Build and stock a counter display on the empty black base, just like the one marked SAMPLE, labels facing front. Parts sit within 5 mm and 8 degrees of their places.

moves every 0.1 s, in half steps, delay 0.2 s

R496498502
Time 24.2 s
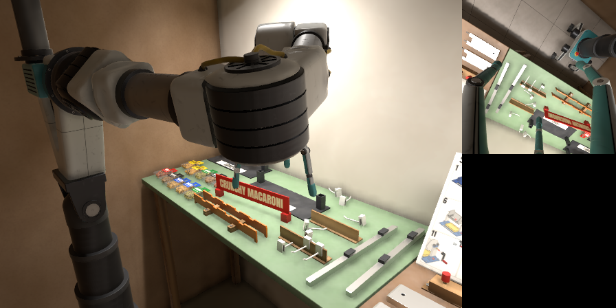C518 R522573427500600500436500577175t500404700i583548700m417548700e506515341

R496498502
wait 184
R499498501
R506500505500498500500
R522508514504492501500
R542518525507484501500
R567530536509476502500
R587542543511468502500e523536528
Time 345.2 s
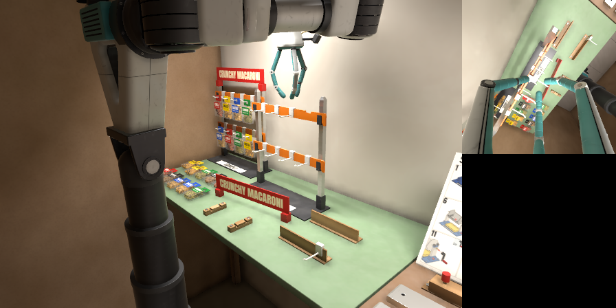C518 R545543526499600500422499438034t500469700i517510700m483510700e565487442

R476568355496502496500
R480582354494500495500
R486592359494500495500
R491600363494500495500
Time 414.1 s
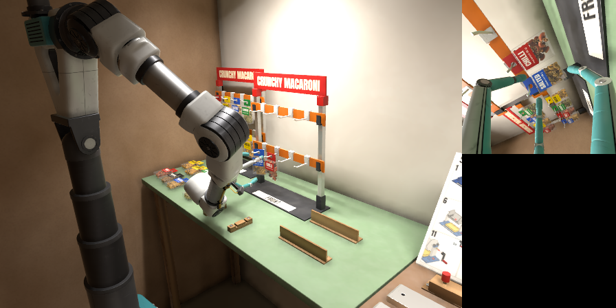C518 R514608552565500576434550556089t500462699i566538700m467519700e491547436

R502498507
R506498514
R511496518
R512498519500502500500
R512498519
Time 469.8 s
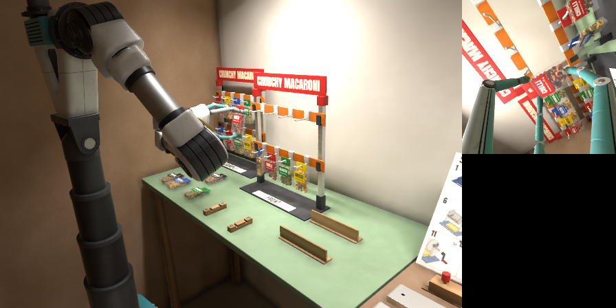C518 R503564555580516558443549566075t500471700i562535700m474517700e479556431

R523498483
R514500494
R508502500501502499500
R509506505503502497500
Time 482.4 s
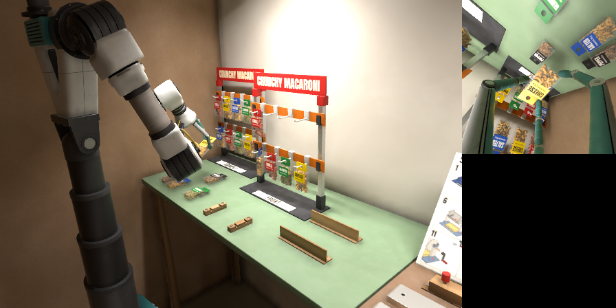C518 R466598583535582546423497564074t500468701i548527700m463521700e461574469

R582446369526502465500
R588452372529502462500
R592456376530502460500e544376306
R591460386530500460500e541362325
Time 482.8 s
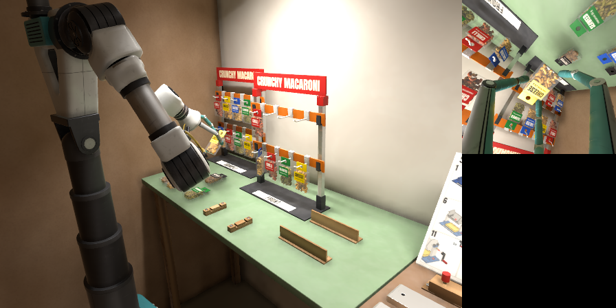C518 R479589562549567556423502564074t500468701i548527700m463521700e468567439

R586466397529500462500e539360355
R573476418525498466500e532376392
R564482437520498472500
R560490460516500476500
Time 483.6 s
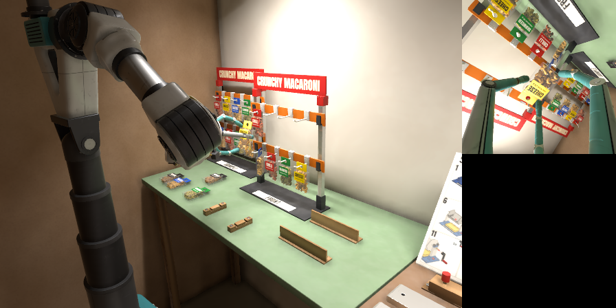C518 R507578536566530569426510567074t500468701i548527700m463521700e478536402

hold
hold
hold
hold
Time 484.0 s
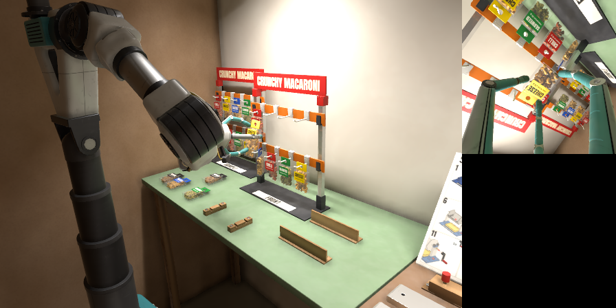C518 R513579536568524570427511567074t500468701i548527700m463521700e479535402

R505482497
R512466495500502500500
R519454490
R521450492
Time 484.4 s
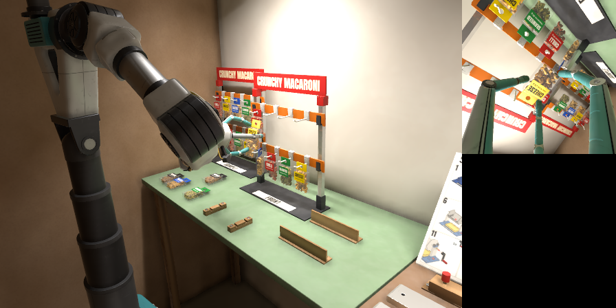C518 R514577536568524569427511567074t500468701i548527700m463521700e479534402

R519456493500502500500
R515466495
R511480499501502499500
R509490502
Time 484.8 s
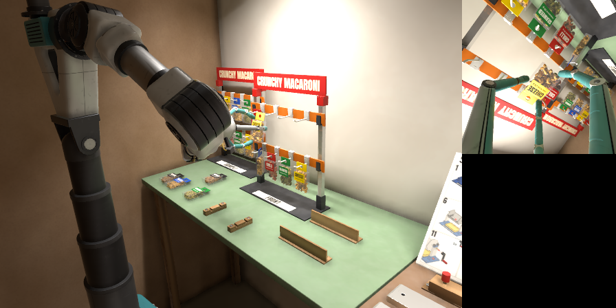C518 R518571534568524569428511568074t500468701i548527700m463521700e482528401

R506498505
R506500508501500496500
R509506511504500493500
R513510512507500490500
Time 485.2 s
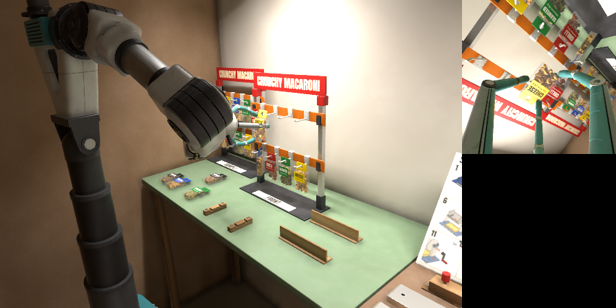C518 R520569535569524568428511569074t500468701i548527700m463521700e483527401

R516512515509500487500
R518512516510500485500
R521510519512500484500
R522510520512500484500
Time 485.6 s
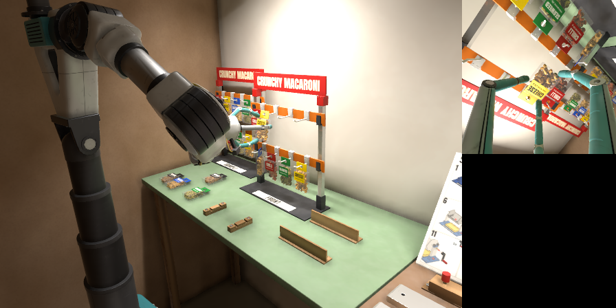C518 R522571537570517569429513569074t500468701i548527700m463521700e482531402

R524508521512500484500
R522508520510500485500
R519508517510498485500
R515510513508498488500
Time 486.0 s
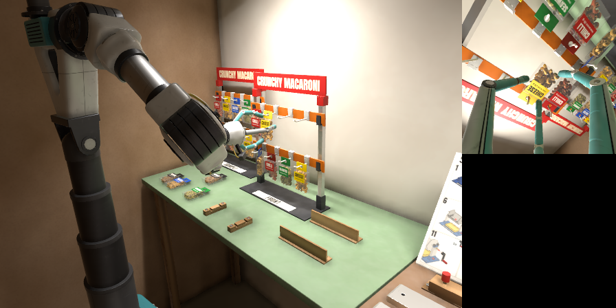C518 R526572540571507570430515570074t500468701i548527700m463521700e480537405

hold
R503502505504500496500
hold
hold
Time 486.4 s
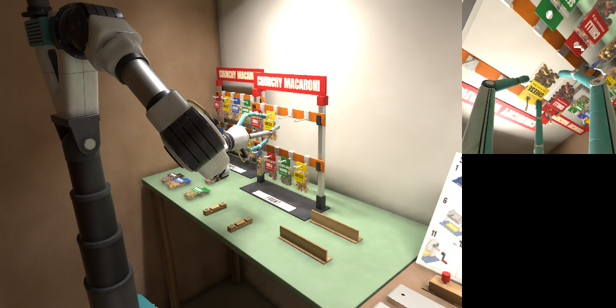C518 R529573542571499570431516570074t500468701i548527700m463521700e479541408

hold
hold
Rt500494500i508505499m492505500
hold
Rt500493500i508505499m492505500
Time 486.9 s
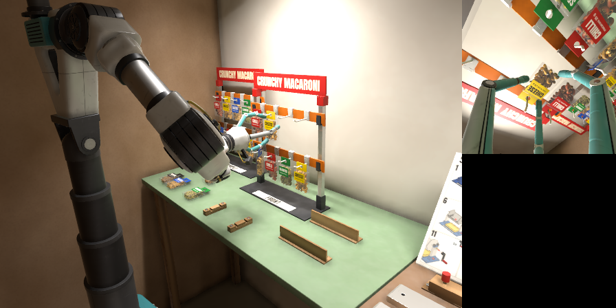C518 R529573542571498570431516570074t500468701i548528700m463521700e478542408

Rt500495500i503502501m497502500
Rt500498499i500500501m500500499
Rt500501499i498499500
hold
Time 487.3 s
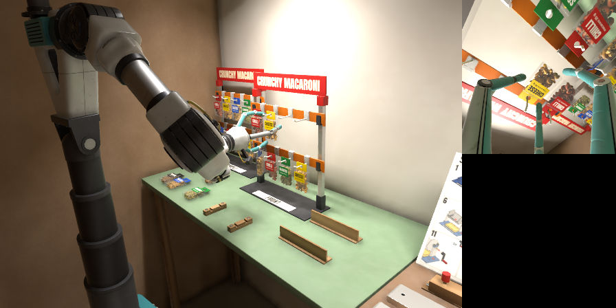C518 R529573542571498570431515570093t500460701i557533699m455526700e478542408

Ri499499500
Rt500501500
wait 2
R481496488
R465496477
R450494466e500472473
R443490462
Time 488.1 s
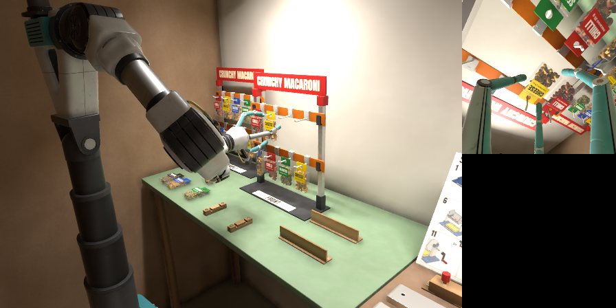C518 R528573541571498570431515571089t500462700i554531699m455526699e478542408

R443492465499500501500
R445492475495500503500
R441498491488500508500
R440504508480500514500
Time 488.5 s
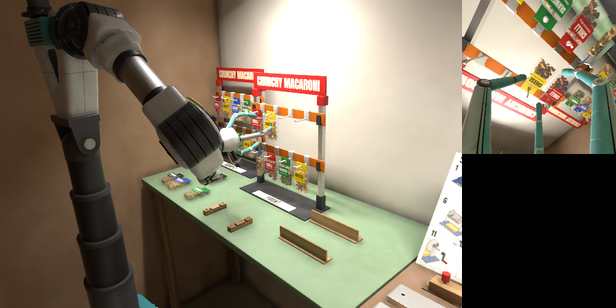C518 R520572535571499570431515570089t500462700i554531699m455526699e478538404

R429512528470500522500
R419518543462498530500
R407524556454498537500e481562545
R399530568447496541500e483582576
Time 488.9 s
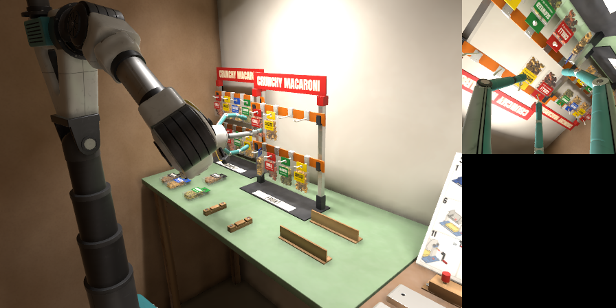C518 R511574537571513569429518569089t500462700i554531700m455526699e476539403

R394536580444494544500e485600613
R392540591443492546500
R391542601443490546500
R393544608443488546500
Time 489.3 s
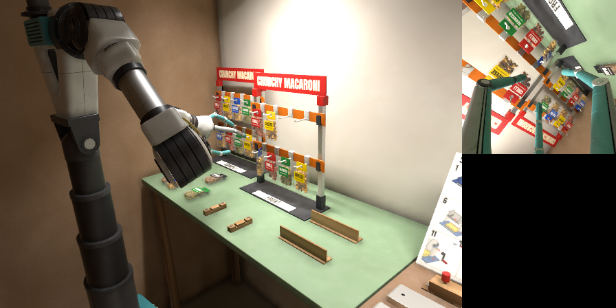C518 R496581546564546562425519563089t500462700i554531700m455526699e472552413

R397544612445486547500
R405542616445486547500
R413540615445488547500
R422538615446488548500
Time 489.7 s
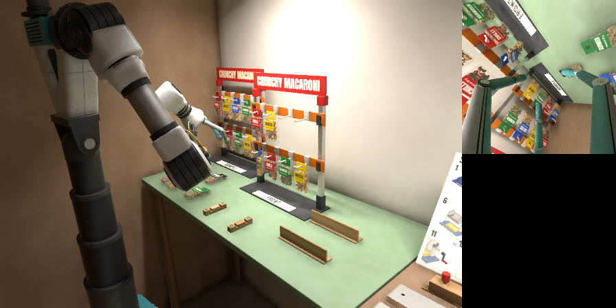C518 R479591562546576546417517554089t500462700i554531700m455526699e468568444

R430538614446488548500
R437538613449488548500
R446536605453490547500
R454532593460490542500e500444644
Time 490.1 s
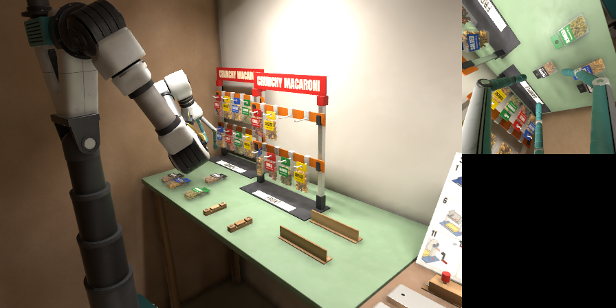C518 R466600579522595523411510544089t500462700i554531700m455526699e464571478

R464524573468492533500e515442610
R475516552479494524500e520448577
R486508531487498515500e514466545
hold
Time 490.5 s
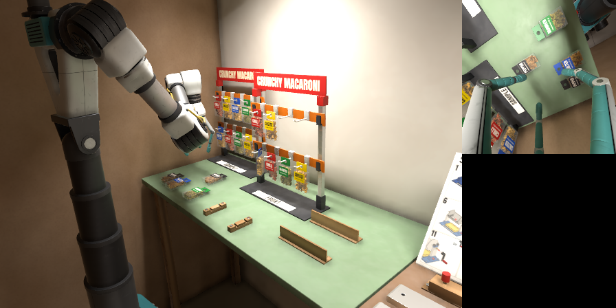C518 R458606592500600501408500539089t500462700i554531700m455526699e462564503

hold
hold
hold
hold
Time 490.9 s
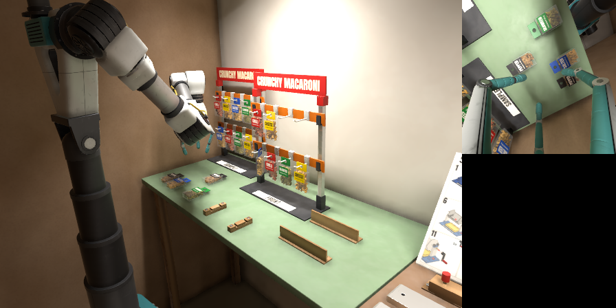C518 R457606594495600497408497538089t500462700i554531700m455526699e464559509

B497498500
B488490500
B476480500
B466470500
B460465500
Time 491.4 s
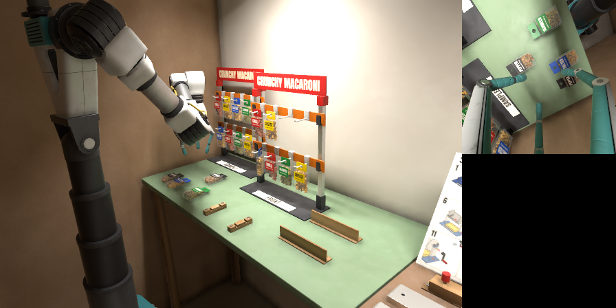C518 R457607593496600496408497538089t500462700i554531700m455526699e464559506

B459464500
B464469500
B472477500
B484488500
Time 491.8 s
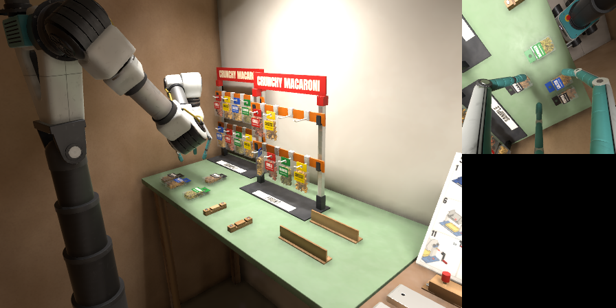C518 R456606570496600497408497538089t500462700i554531700m455526699e463560484

hold
hold
hold
hold
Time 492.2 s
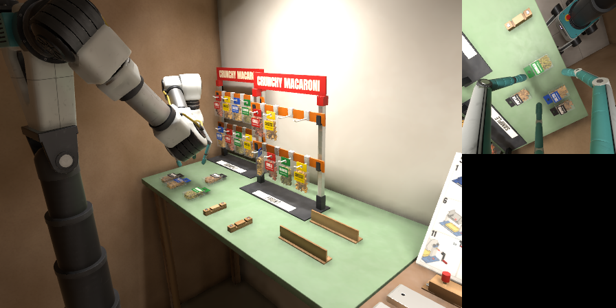C518 R456606559495600497408497538089t500462700i554531700m455526699e462559475

hold
hold
hold
hold
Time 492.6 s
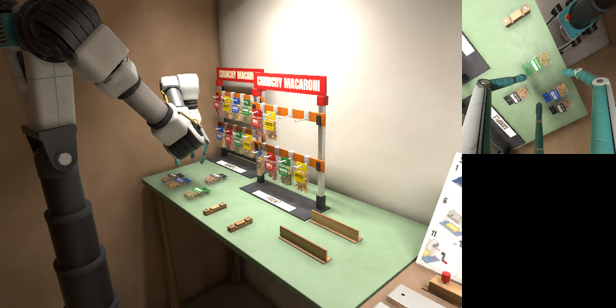C518 R455606561496600497408497538089t500462700i554531700m455526699e462559475

hold
hold
R483508517e511486512
R467520537e519470527
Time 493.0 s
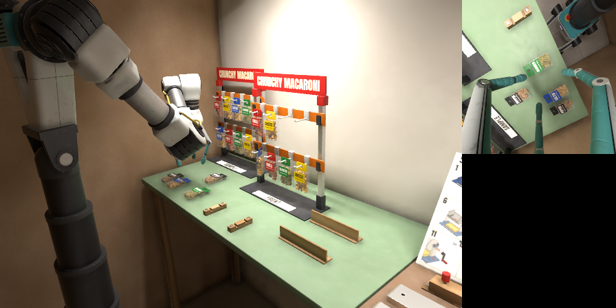C518 R456606560495600497408497538089t500462700i554531700m455526699e463559475

R446534564e507460552
R430546585e478462569
R422550591
R423548587
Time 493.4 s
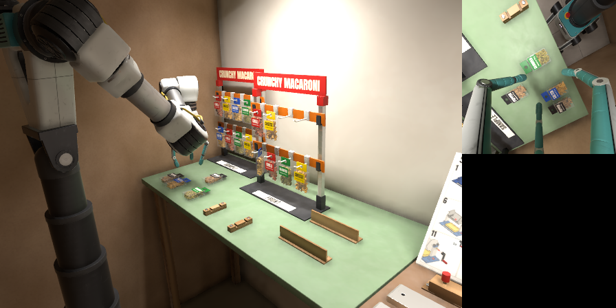C518 R452609565496600497408497538089t500462700i554531700m455526699e464556479

R437538570
R453528552
R472516531
hold
